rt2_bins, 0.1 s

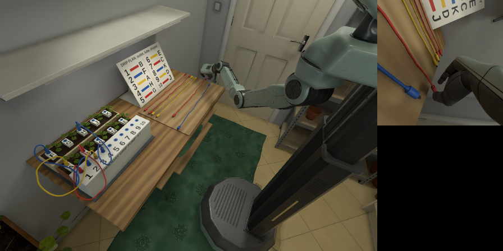R 652 -590 833, 9 -56 -82, 99 0 11, 14, tips 19 33 149, 20 79 150, 8 53 89, -14 48 80. Base. Camera 220 675 1613, 27 -64 -72, -88 -47 9

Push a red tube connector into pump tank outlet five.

0 128 128 127 123 129 127 224 128 128 128 128 128 128 128 128 128 128 128 128 128 128 128
